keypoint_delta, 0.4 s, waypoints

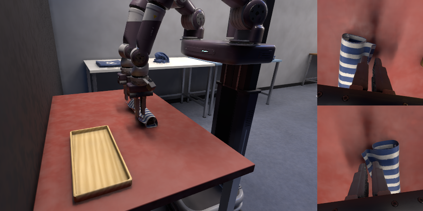R -141 308 902, 0 100 0, 92 0 40, 13. L -69 311 726, 1 100 1, -92 1 -40, 13. Base. Camera 1174, 1 36 93, 100 -3 0

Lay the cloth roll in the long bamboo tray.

R498501499490499496507499503 L498501500491499495507500502 B500500500
